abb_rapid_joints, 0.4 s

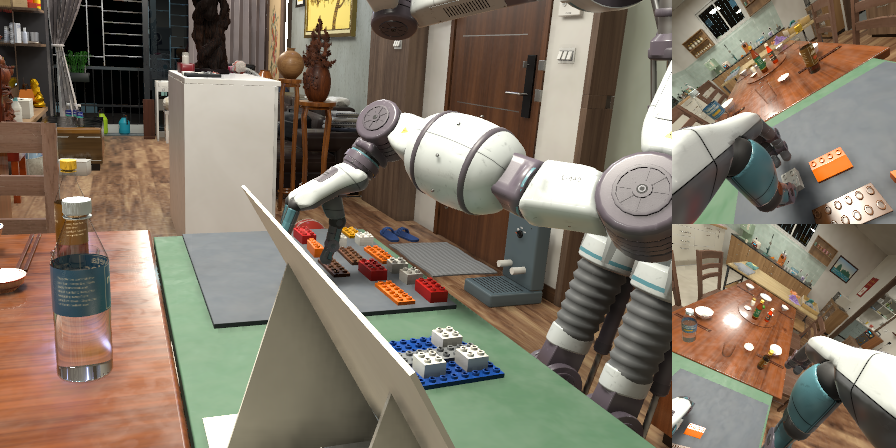R joints 74 47 -46 119 54 -101 53, 639 -187 514, 0 0 -100, 100 0 0, 119, tips 21 -14 152, 30 130 154, 6 130 155. L joints 34 21 -55 103 -2 -86 68, 608 6 59, 2 1 -100, -98 -22 -2, 36, tips 22 -30 153, 34 -86 154, 9 -86 154. Torso joints 566. Camera 779 1088 398, -19 -95 -25, -98 18 5
T_ROB_R: MoveAbsJ [74.3,46.6,-46.5,119.0,54.1,-101.1,53.2], vmax, fine, tool0;
T_ROB_R: g_MoveTo 119.0;
T_ROB_R: Set_thumb [21.3,-13.6,151.9];
T_ROB_R: Set_index [30.0,129.6,153.6];
T_ROB_R: Set_middle [5.7,130.3,154.5];
T_ROB_L: MoveAbsJ [33.9,21.2,-54.9,102.9,-1.6,-85.8,67.6], vmax, fine, tool0;
T_ROB_L: g_MoveTo 35.8;
T_ROB_L: Set_thumb [21.6,-30.1,153.5];
T_ROB_L: Set_index [33.9,-86.4,154.2];
T_ROB_L: Set_middle [9.2,-86.3,154.4];
Set_torso [566.0];

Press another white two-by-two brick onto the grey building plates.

T_ROB_L: MoveAbsJ [33.6,21.8,-54.9,103.4,-1.3,-85.1,67.2], vmax, fine, tool0;
T_ROB_L: Set_thumb [21.8,-30.1,153.5];
T_ROB_L: Set_index [33.8,-86.5,154.2];
T_ROB_L: Set_middle [9.3,-86.3,154.4];
